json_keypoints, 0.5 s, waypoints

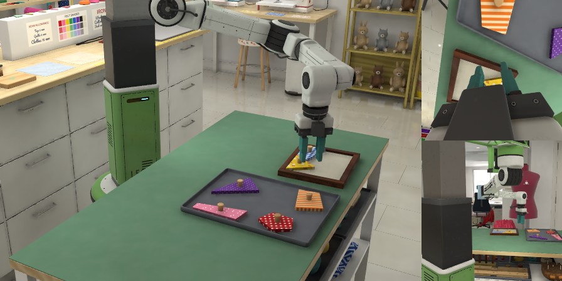R 794 244 92, -1 0 -100, -31 -95 0, 36. Base. Camera 1916 -603 711, -83 40 -38, 43 90 1
{"arm": {"points": [795.2, 244.5, 211.9, 802.8, 271.2, 91.9, 785.5, 217.7, 92.0]}, "base": [0.0, 0.0, 0.000]}

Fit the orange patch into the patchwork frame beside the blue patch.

{"arm": {"points": [877.5, 185.4, 192.4, 888.9, 210.9, 72.4, 864.6, 160.3, 72.5]}, "base": [0.1, -0.2, 0.000]}
